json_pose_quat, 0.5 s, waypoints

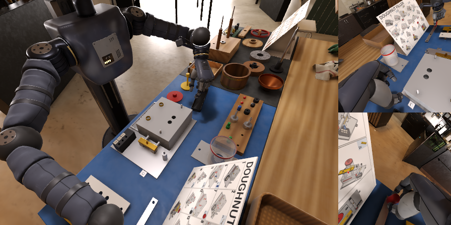R 636 -532 31, 0 -1 -100, 11 -99 1, 8, tips 15 30 124, 15 62 125, 6 43 72, -10 40 64, -21 39 57. L 516 90 169, -16 -27 -95, -86 50 0, 18, tips 15 -24 125, 15 -70 126, 7 -43 74, -10 -40 66, -21 -39 59. Base. Camera 762 -371 625, -43 50 -75, 80 60 -5
{"right": {"position": [0.636, -0.532, 0.031], "rotation": [0.003, 0.999, 0.053, -0.002], "gripper": 0.008, "thumb": [0.015, 0.030, 0.124], "index": [0.015, 0.062, 0.125], "middle": [0.006, 0.043, 0.072], "ring": [-0.010, 0.040, 0.064], "little": [-0.021, 0.039, 0.057]}, "left": {"position": [0.516, 0.090, 0.169], "rotation": [0.137, 0.493, -0.856, 0.079], "gripper": 0.018, "thumb": [0.015, -0.024, 0.125], "index": [0.015, -0.070, 0.126], "middle": [0.007, -0.043, 0.074], "ring": [-0.010, -0.040, 0.066], "little": [-0.021, -0.039, 0.059]}, "base": [0.000, 0.000, 0.000]}

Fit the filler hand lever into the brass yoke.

{"right": {"position": [0.636, -0.532, 0.044], "gripper": 0.000, "thumb": [0.018, 0.061, 0.112], "index": [0.020, 0.036, 0.114], "middle": [0.007, 0.043, 0.067], "ring": [-0.010, 0.040, 0.059], "little": [-0.020, 0.040, 0.054]}, "left": {"gripper": 0.017, "index": [0.015, -0.070, 0.125], "middle": [0.007, -0.044, 0.074]}}
